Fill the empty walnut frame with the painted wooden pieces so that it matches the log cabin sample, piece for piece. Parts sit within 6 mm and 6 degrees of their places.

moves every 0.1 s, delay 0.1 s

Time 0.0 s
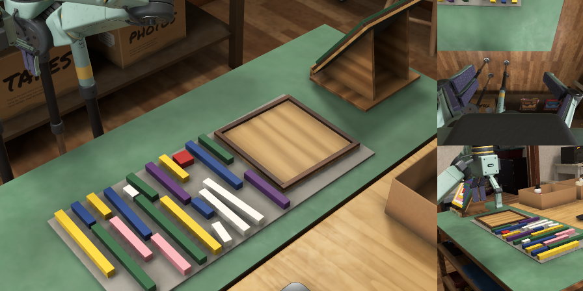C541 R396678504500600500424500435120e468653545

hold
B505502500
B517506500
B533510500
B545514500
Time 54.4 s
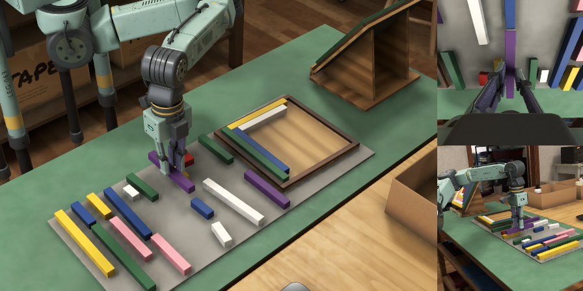C541 R478722494499600499423499436017e504673581

R551496525496501505500e495517536
R551499525496501505500e494517533
R551500525496501504500e494516527
R552500525496501504500e494514523
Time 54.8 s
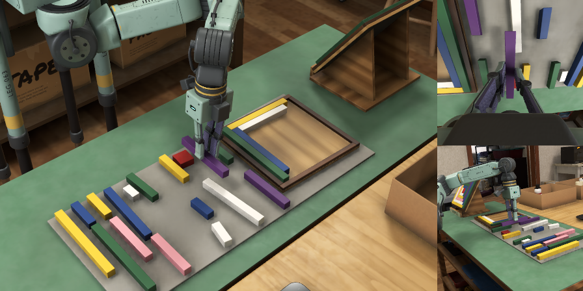C541 R498719504491599493423489437017e502679596

R552500525496501504500e495513518
R550502525496501505500e496510513
R545503522497500504500e496497509
R538504519497500503500e497493506
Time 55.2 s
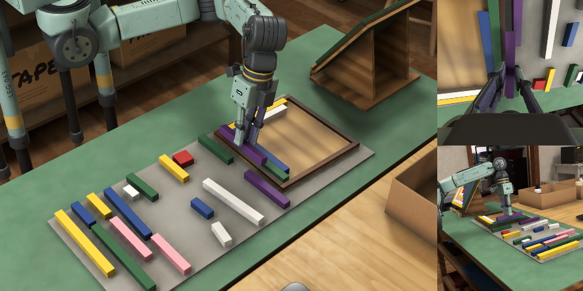C541 R519719514484598487423479440017e500685604

R527503513498500502500e498494503
R518503508e500500500
R508502503
hold
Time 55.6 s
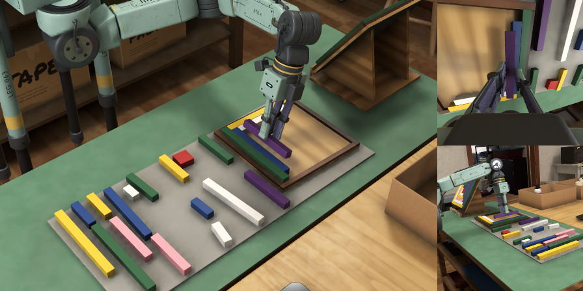C541 R532721520479597484424474440017e499683605

hold
hold
hold
R500506500
R500512500
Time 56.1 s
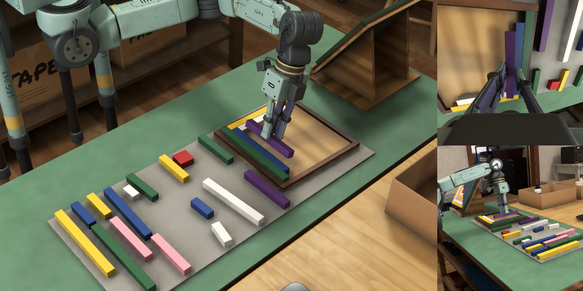C541 R532721520480597484424475440017e499683605

R500514500
R500512500499501500500
R499508501
R498505503500500500500
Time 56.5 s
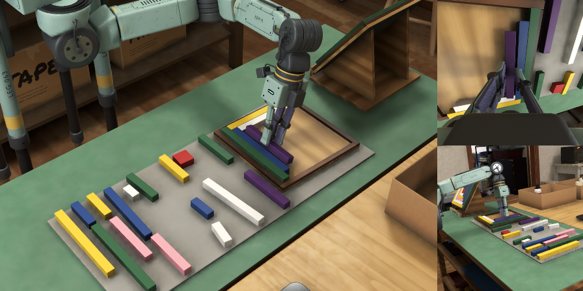C541 R532726520480597484424474441017e499686606

R498502502
R499501501500500500510
R500500500500500500507
R500500500
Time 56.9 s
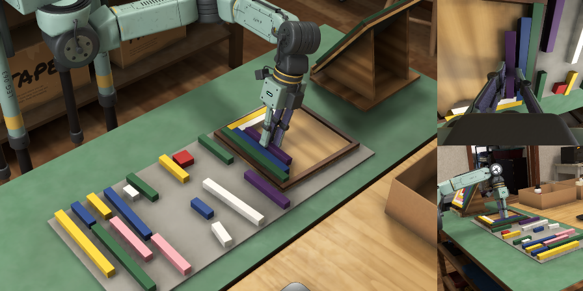C541 R532727521480597484424474441017e499688607

hold
R499500499
R496500497
R493500495
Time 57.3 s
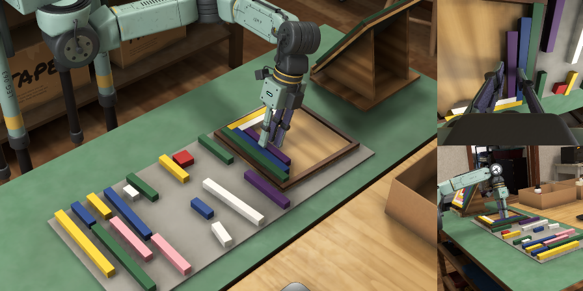C541 R532727521480597484424474441024e499688607

R494500496
hold
R501500500
R503498501
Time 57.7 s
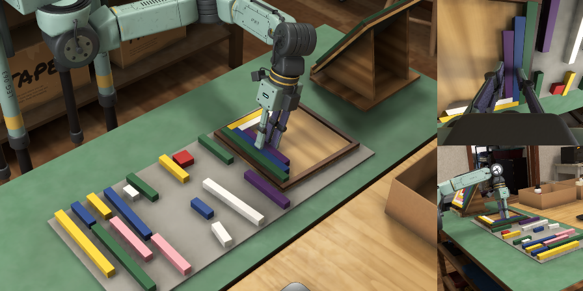C541 R530727520480597484424474441024e499688607

R505491503e500492499
R504485503e499489500
R497486494e502490494
R487491480501500499500e504493489
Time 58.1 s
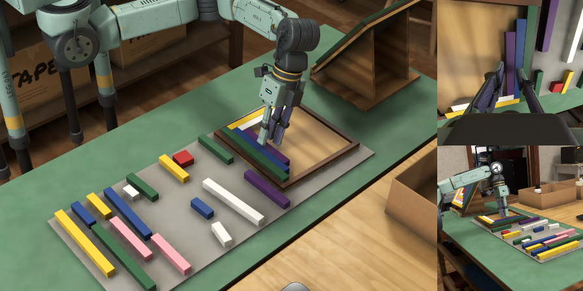C541 R531724520480597484424474441024e499685606

R478496466502500498500e507490480
R473498460503499497500
R471498458503499496500
R471499457502499496500
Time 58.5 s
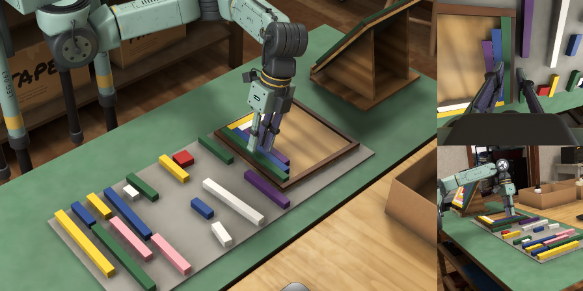C541 R523722509482598487423478440024e501682599

R471500456502500497500e507490466
R471500456502500497500e506488462
R471500457503499497500e504487460
R470500457502499497500
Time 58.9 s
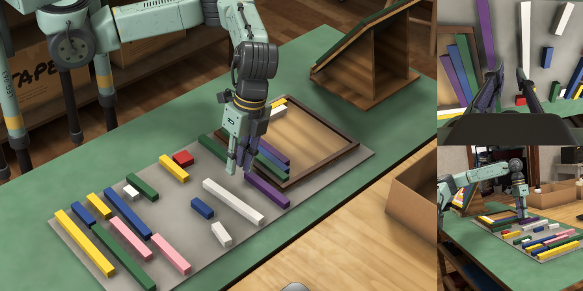C541 R510722489488599491423485438024e505676580

R471500457502500497500
R471500457502500497500
R470499456502499496500e495489452
R470500455502499496500e492489451
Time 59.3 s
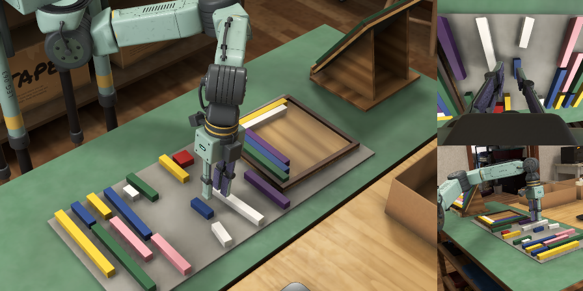C541 R497722471493600495423491437024e504673561

R471502457502499497500e490493451
R471504458502500497500e488497451
R474507462502500497500e487499457
R478508467501500497500e487500463
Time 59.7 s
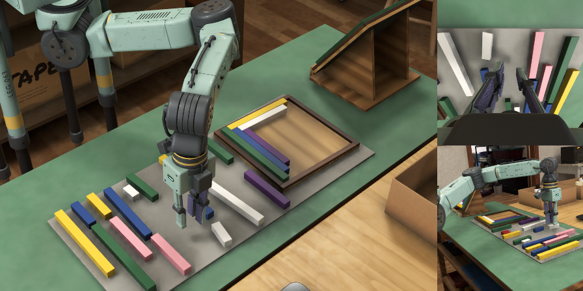C541 R487722455497600498423496436024e500671546

R485508477501499498500e490501475
R491505486e494502485
R496502494e497499494
R499501498e500501499
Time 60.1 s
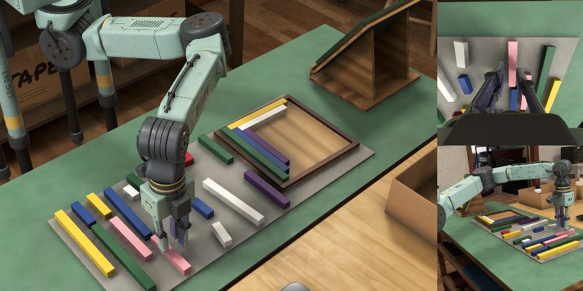C541 R479725445500600500423500436024e496671533

R500500500e500499500
hold
hold
hold
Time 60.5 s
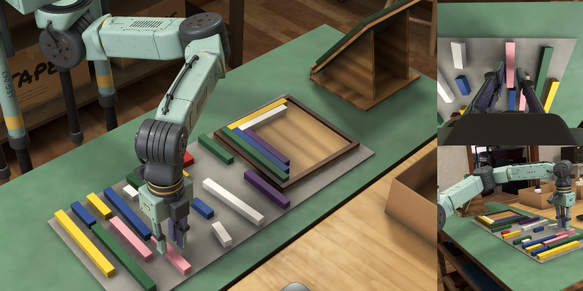C541 R479725444500600500423500436024e496671533

R500504500
R500508500
R500511500
R500510500
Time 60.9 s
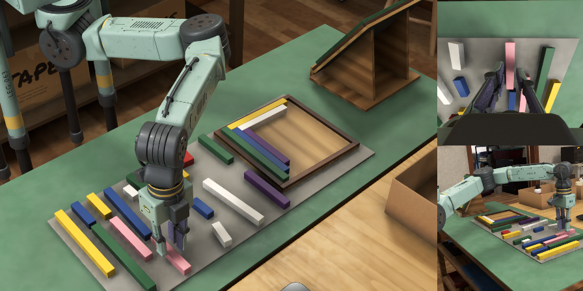C541 R479728444500600500423500436024e496672533

R500507500
hold
hold
R500500500500500500489
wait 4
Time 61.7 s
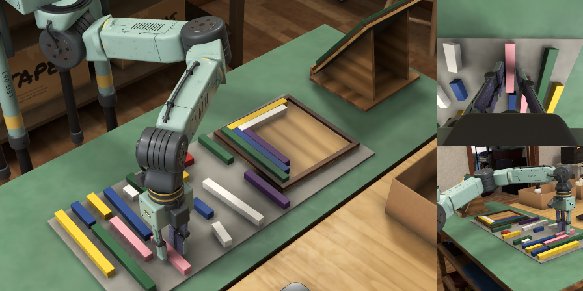C541 R479730444500600500423500436024e496673533

hold
hold
hold
hold
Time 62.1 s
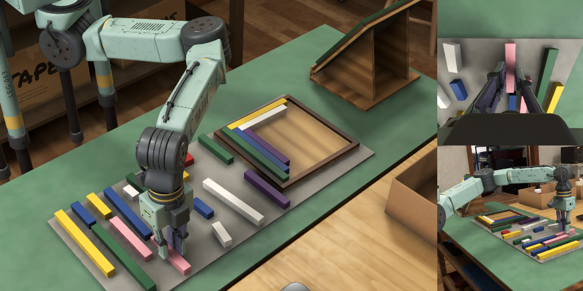C541 R479730444500600500423500436017e496673533

R500500500500500500494
R500498500
R500488500
R501478501500501500500
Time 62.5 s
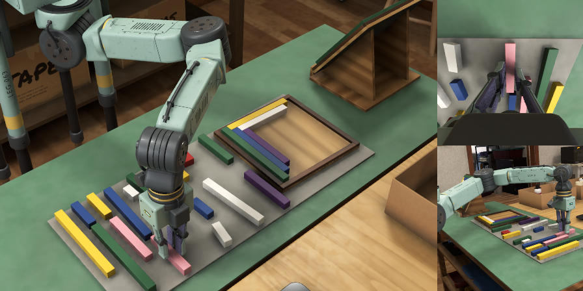C541 R479729444500600500423500436017e496673533

R504476506500503500500
R508482514500507500500
R515488526499512502500e510496528
R520492535499517503500e514501539
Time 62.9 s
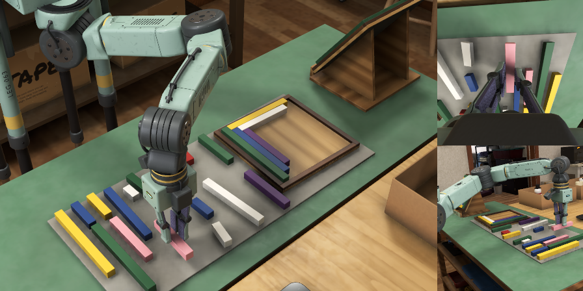C541 R481721448500600499419499441017e497670536

R523496540499519503500e514504542
R523499541499520503500e512506542
R523500541499520503500
R524500541500520503500
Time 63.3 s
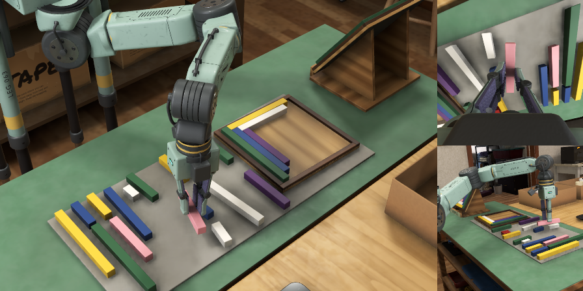C541 R491719464495600497406495465017e502671552

R524500540500520503500
R524500540500519503500e504509535
R523500540500519503500e502507534
R523500541501520503500e499499532
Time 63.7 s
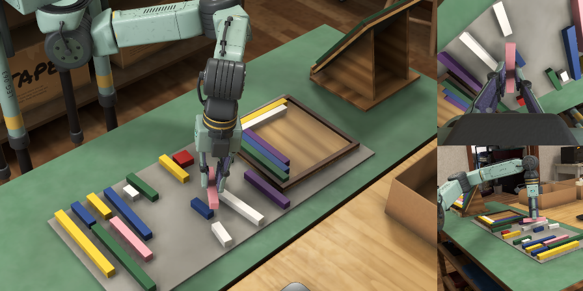C541 R501719481490600498401490493017e505676569

R523500540501520504500e496493532
R523500541501519504500e494487531
R524500541501519503500e493487529
R524500541501520503500e493490527
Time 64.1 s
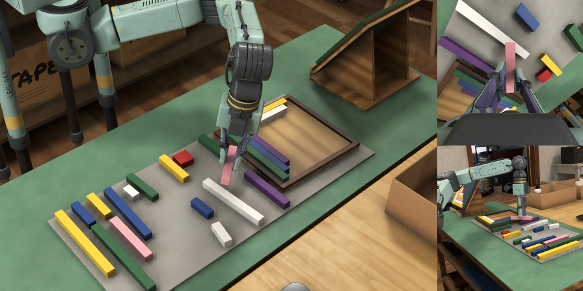C541 R510719498485599502403485520017e504674582

R524500541502520503500e492488523
R523499540502520503500e493491520
R523499540502520502500e492488518
R523500541502520502500e491487518
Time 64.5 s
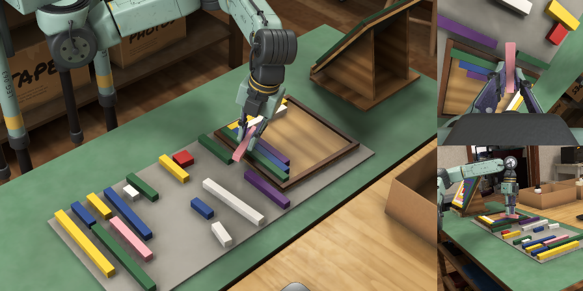C541 R520719515483598509414480547017e501670593

R523501541502519502500e492492517
R523502540502519502500e495501515
R521503536502518502500e495499513
R517504529502515502500e494490508
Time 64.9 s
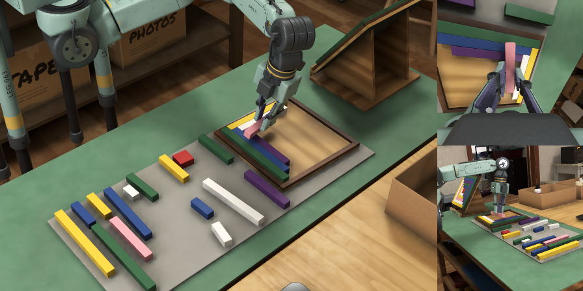C541 R530720531483597516430477568017e498667600

R512503521502511501500e495489504
R508503513501507500500
R504502506
hold
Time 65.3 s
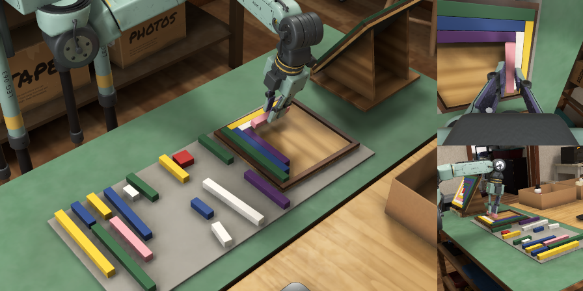C541 R534721539484597520441474576017e496665603

R500499500
hold
hold
hold
R500507500
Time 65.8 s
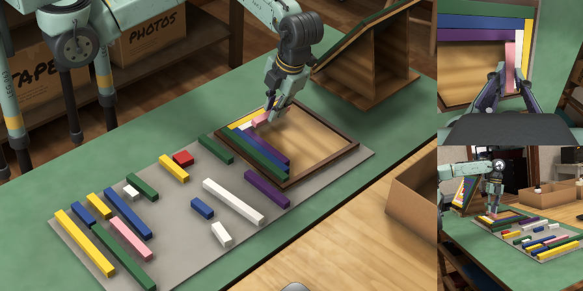C541 R535721539484597520441475576017e496665603

R500513500
R500515500
R500512499
R498509499
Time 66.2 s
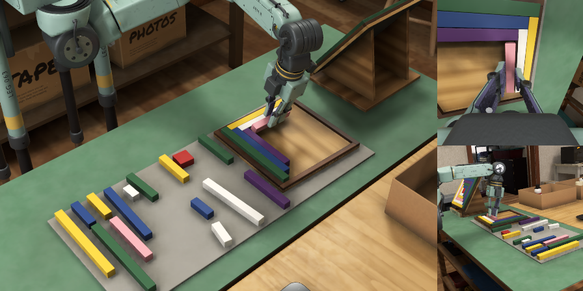C541 R535725539484597520441474576017e496667604

R497505498
R498502499
R499501499500500500510
R499500500500500500507
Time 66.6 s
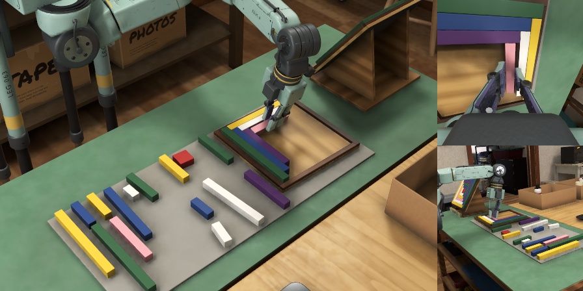C541 R534727539484597520441475576017e497668604

R500500500
hold
R500500500
R497500503e498497503
R494500507e496495506
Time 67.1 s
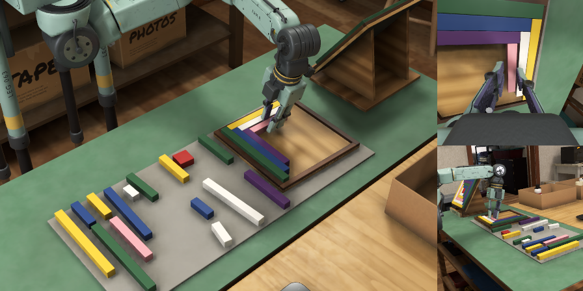C541 R534728539484597520441475576024e497669604

R495500506
R498500503
R501500500
R502498498
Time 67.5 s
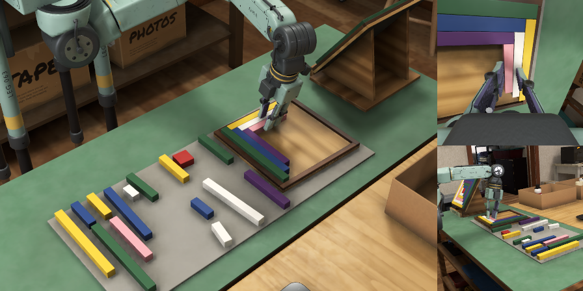C541 R532727541484597520441475576024e495667606

R504491495
R504485493500499500500
R500487493500495500500
R495492494499491499500
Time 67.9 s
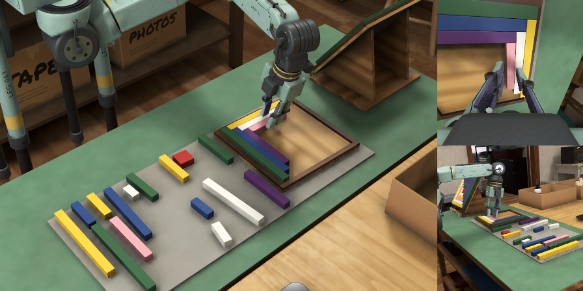C541 R533724539484597520440475576024e496666604

R490495494498486498500
R487497493498482498500e495493507
R486498492498481498500e494492507
R486499493498481498500
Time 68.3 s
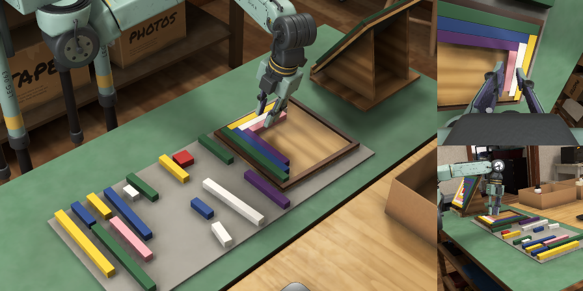C541 R530722536483597515427477564024e495665605

R486500493498481498500
R487500492499481497500
R486500492499480497500e494492506
R486500492499481497500e494493507
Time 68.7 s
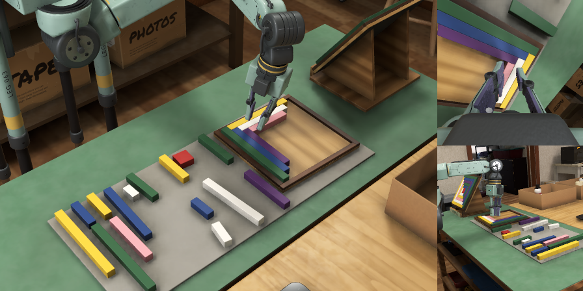C541 R524722533484598508411482542024e493663608

R486500492498481497500e497504508
R486500492499481497500e499508508
R487501492499481498500e498503506
R487500492500480498500e496496505
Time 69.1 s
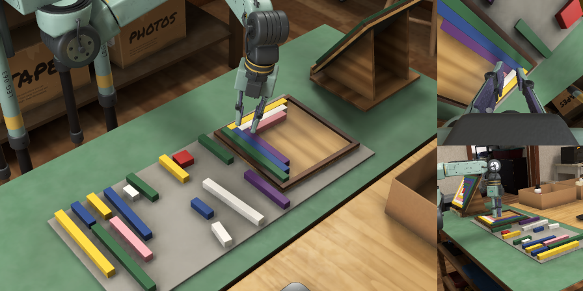C541 R518722530487599503402487517024e491663612

R486500493500481497500e499504504
R486500493500481497500e500506504
R487500492500481497500
R486500492500480497500e500501500
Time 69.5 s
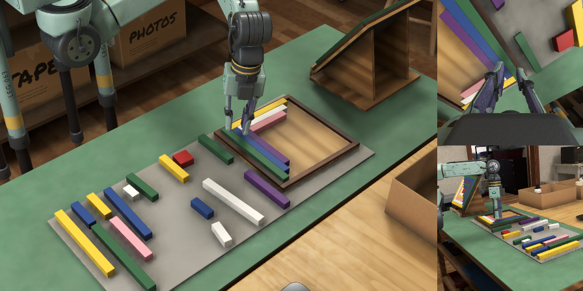C541 R513722527491600499401491489024e490663613

R486500492501481497500e502505500
R486501493501481497500e502502498
R487502492501481497500e500494496
R487503493501481498500e502499496
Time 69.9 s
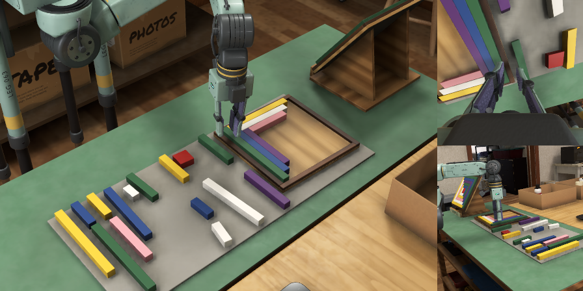C541 R506722523497600498409496459024e490662613

R488506494501483498500e505507495
R490509494501485498500e505507495
R493508495501489499500
R495506497501494500500
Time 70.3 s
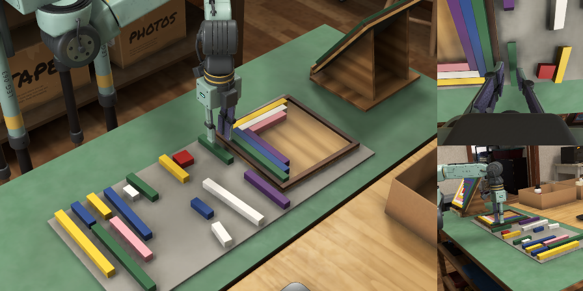C541 R502724521500600499419499441024e492664611

R498502499500497500500
hold
hold
hold
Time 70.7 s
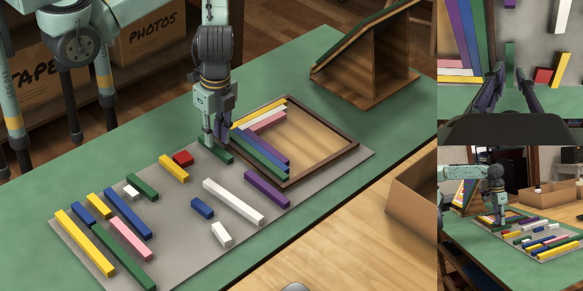C541 R501726520500600500423500436024e492664610

hold
R500505501
R501509501
R501511501
R500509500
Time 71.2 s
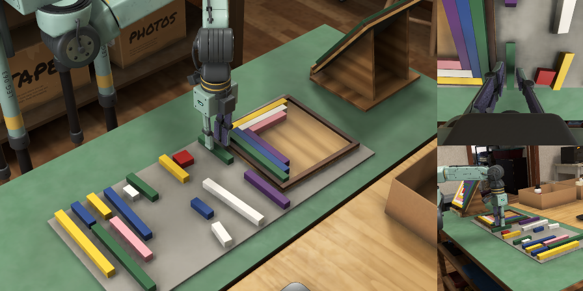C541 R501728521500600500423500436024e492665611

R500506500
hold
hold
R499500500500500500489
hold
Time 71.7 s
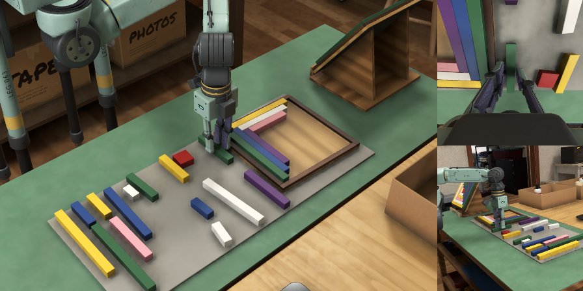C541 R501730521500600500423500436024e493666611

hold
hold
hold
hold
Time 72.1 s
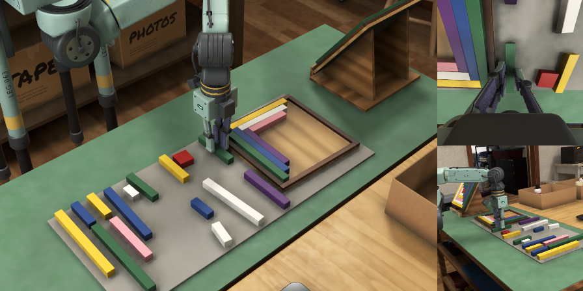C541 R501730521500600500423500436017e493666611

R501498500500500500494
R500488500
R501478500
R508476501499500501500e497492500
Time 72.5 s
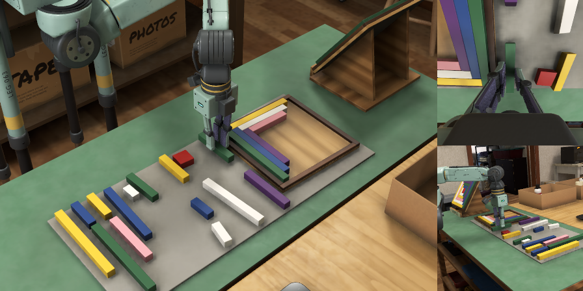C541 R501727520500600500423500436017e493666611

R518481501498500503500e498497502
R532488502496501505500e501507503
R543494503494502507500e505516501
R549498504493501508500e508520498
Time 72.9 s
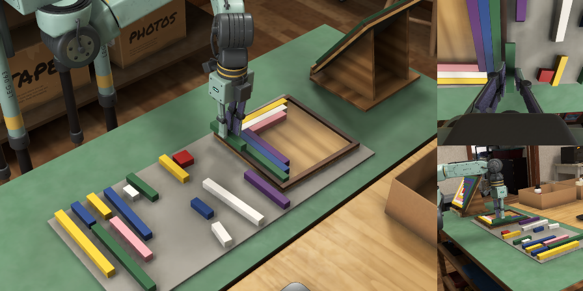C541 R511720521495600496423493437017e492665611

R549501504493501508500e509519494
R544503504494501507500
R537504503495501505500
R527504502497501503500
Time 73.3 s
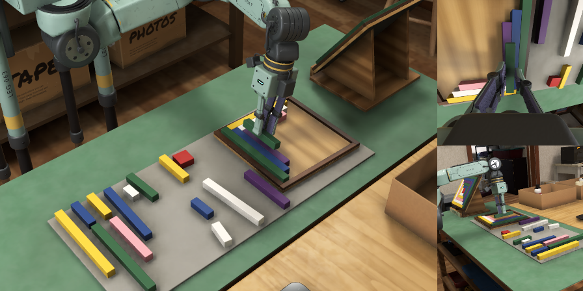C541 R530720523482597487424478440017e496673609

R516503501498501502500
R507501500
hold
R500500500
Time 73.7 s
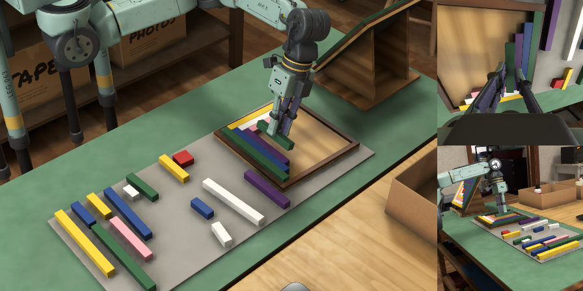C541 R536721523479597484424474441017e498676606

hold
hold
R500506500
R500512500
R500515500
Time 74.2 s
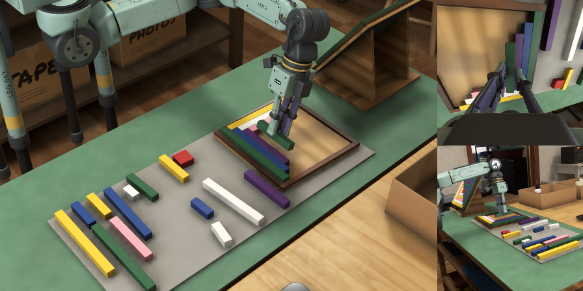C541 R536723523479597484424474441017e498678607

R500512500e500502501
R498508501e499502503
R498505503e499501503
hold
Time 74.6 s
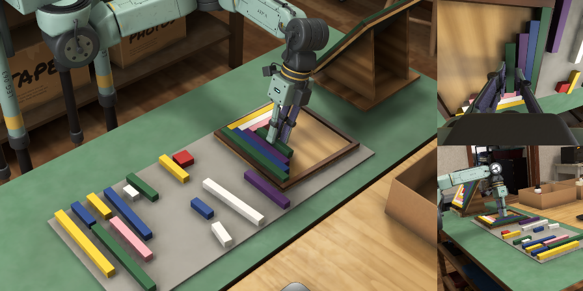C541 R535727523479597484424474441017e498679607

R499501501500499500510
R499499500500499500507
R500499500500500500500
hold
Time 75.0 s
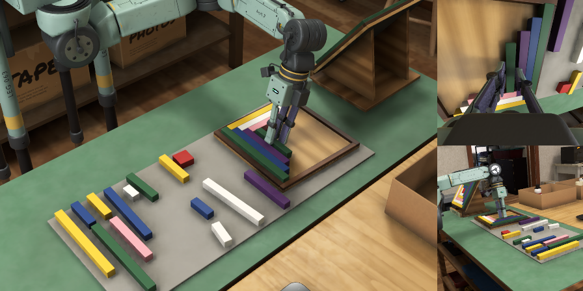C541 R535728524480597484424474440022e497679608

R499501499
R496501497
R493500495
R494500495
